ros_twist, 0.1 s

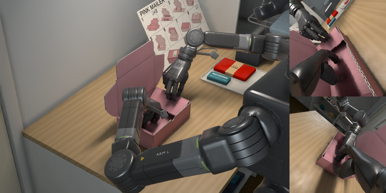R 490 -122 76, 0 11 -99, -8 99 11, 21, tips 16 33 123, 23 69 125, 6 70 124, -10 40 63, -21 40 57. L 500 17 18, 14 0 -99, -16 99 -2, 45, tips 15 -16 124, 24 -76 125, 7 -77 125, -10 -40 66, -21 -39 60. Base. Camera -302 944 1044, 54 -60 -59, -75 -67 0

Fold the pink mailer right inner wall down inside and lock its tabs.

right_twist: {linear: {x: 0.000, y: 0.000, z: 0.000}, angular: {x: 0.00, y: 0.00, z: 0.00}}
right_gripper: {position: 0.049}
right_thumb: {thumb_x: -0.005, thumb_y: -0.149, thumb_z: 0.020}
right_index: {index_x: -0.004, index_y: 0.113, index_z: 0.005}
right_middle: {middle_x: -0.005, middle_y: 0.099, middle_z: 0.018}
right_ring: {ring_x: -0.005, ring_y: 0.030, ring_z: 0.191}
right_little: {little_x: 0.006, little_y: -0.015, little_z: 0.117}
left_twist: {linear: {x: 0.000, y: 0.000, z: 0.000}, angular: {x: 0.00, y: 0.00, z: 0.00}}
left_gripper: {position: 0.052}
left_thumb: {thumb_x: 0.000, thumb_y: 0.000, thumb_z: 0.000}
left_index: {index_x: 0.000, index_y: 0.000, index_z: 0.000}
left_middle: {middle_x: 0.000, middle_y: 0.000, middle_z: 0.000}
left_ring: {ring_x: 0.000, ring_y: 0.000, ring_z: 0.000}
left_little: {little_x: 0.000, little_y: 0.000, little_z: 0.000}
cmd_vel: {linear: {x: 0.000, y: 0.000}, angular: {z: 0.00}}
